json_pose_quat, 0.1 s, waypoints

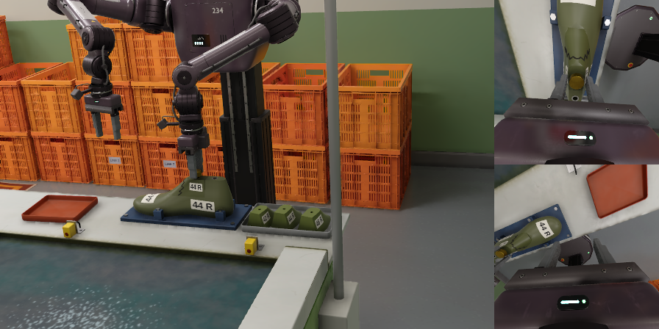R 468 -220 245, 0 0 -100, -25 -97 -1, 64. L 474 60 144, 0 0 -100, -100 -2 0, 36. Base. Camera 2093 846 825, -87 -34 -35, -33 94 -7
{"right": {"position": [0.468, -0.220, 0.245], "rotation": [0.002, -0.992, 0.128, -0.001], "gripper": 0.064}, "left": {"position": [0.474, 0.060, 0.144], "rotation": [0.001, 0.713, -0.701, 0.000], "gripper": 0.036}, "base": [0.000, 0.000, 0.000]}

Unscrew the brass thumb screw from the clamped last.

{"right": {"rotation": [0.004, -0.992, 0.127, 0.001]}, "left": {"position": [0.474, 0.061, 0.144], "rotation": [0.001, 0.526, -0.851, -0.001]}}
